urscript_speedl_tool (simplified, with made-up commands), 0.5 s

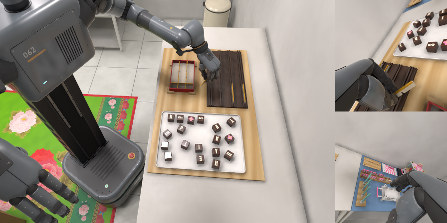R -239 434 131, 0 100 -1, 83 -1 -56, 96, tips 17 -13 122, 29 106 123, 6 107 125, -18 107 121. L 151 804 712, 1 100 2, -78 -1 63, 0, tips 16 -39 123, 24 -53 124, 6 -54 124, -14 -42 57. Camera 890, -3 83 56, 100 3 0

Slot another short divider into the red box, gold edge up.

right: speedl(in_tool([0.000, 0.000, 0.000, 0.00, 0.00, 0.00]), a=5)
right: rq_move(0)
right: set_thumb([0.000, 0.000, 0.000])
right: set_index([0.000, 0.000, 0.000])
right: set_middle([0.000, 0.000, 0.000])
right: set_ring([0.000, 0.000, 0.000])
left: speedl(in_tool([0.052, 0.202, 0.020, 0.03, 0.02, 1.64]), a=5)
left: rq_move(255)
left: set_thumb([0.000, 0.000, 0.000])
left: set_index([0.000, 0.000, 0.000])
left: set_middle([0.000, 0.000, 0.000])
left: set_ring([0.000, 0.000, 0.000])
